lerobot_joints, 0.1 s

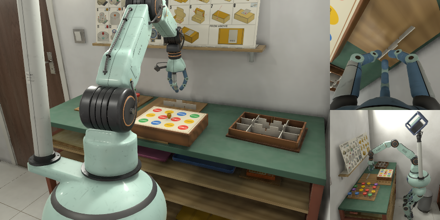R joints -9 37 75 -4 57 -2, 598 92 125, 8 -2 -100, 97 22 7, 18, tips 0 -17 147, 14 9 146, -14 8 146. Torso joints 280. Base. Camera -569 -458 535, 82 44 -37, 45 -89 -5
{"j1.pos": -9.4, "j2.pos": 36.6, "j3.pos": 74.5, "j4.pos": -3.6, "j5.pos": 57.0, "j6.pos": -1.5, "grip.pos": 13, "thumb_x.pos": 0.0, "thumb_y.pos": -17.3, "thumb_z.pos": 146.9, "index_x.pos": 14.5, "index_y.pos": 8.7, "index_z.pos": 146.2, "middle_x.pos": -14.5, "middle_y.pos": 8.3, "middle_z.pos": 146.3, "t1.pos": 279.7, "forward.pos": 0.0, "left.pos": 0.0, "turn_left.pos": 0.0}

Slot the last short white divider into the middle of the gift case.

{"j1.pos": -9.4, "j2.pos": 40.5, "j3.pos": 68.1, "j4.pos": -2.8, "j5.pos": 58.8, "j6.pos": 6.3, "grip.pos": 13, "thumb_x.pos": 0.0, "thumb_y.pos": -17.3, "thumb_z.pos": 146.9, "index_x.pos": 15.4, "index_y.pos": 9.3, "index_z.pos": 146.5, "middle_x.pos": -15.1, "middle_y.pos": 8.8, "middle_z.pos": 146.5, "t1.pos": 279.7, "forward.pos": -0.1, "left.pos": 0.1, "turn_left.pos": 0.0}
